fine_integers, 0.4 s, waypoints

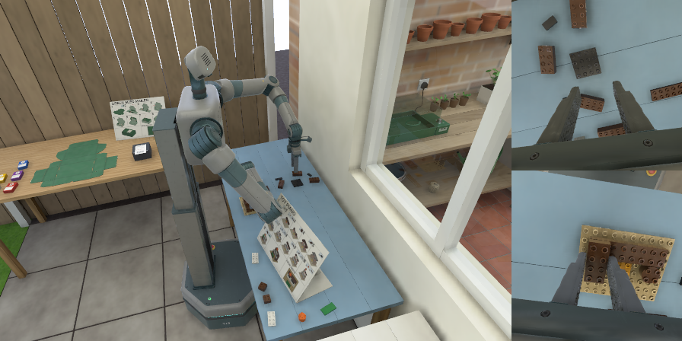R 228 41 50, 0 0 -100, -17 99 0, 33. L 514 221 147, 0 0 -100, 8 -100 0, 50. Base. Camera 238 -1368 1358, 2 80 -60, 99 -7 -7
22775,4070,5040,2630,-31274,59,3321,51442,22092,14737,31380,1185,-33,5027,0,0,0

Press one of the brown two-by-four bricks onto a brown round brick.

22827,4046,5783,2635,-31264,61,4135,51442,22089,14735,31382,1187,-35,5081,1,-3,-1
